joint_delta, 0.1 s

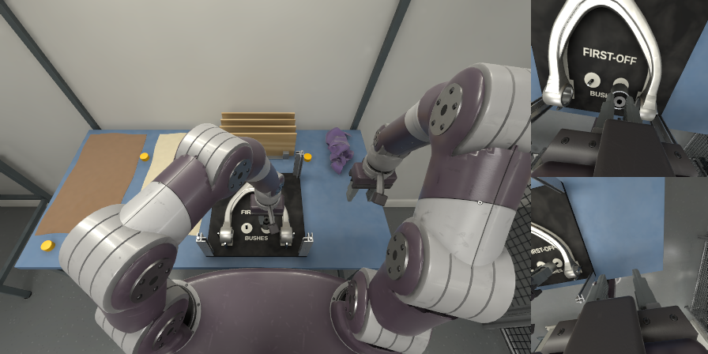R joints 14 9 24 116 0 31 -14, 361 -264 230, 0 0 -100, -1 -100 0, 45. L joints -34 17 60 79 -2 24 35, 351 -4 95, 0 2 -100, -1 -100 -2, 21. Torso joints 775. Base. Head 0 56. Camera 13 -1 838, 56 0 -83, 0 -100 0

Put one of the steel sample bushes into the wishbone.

L499507502496500493501479 B500500500
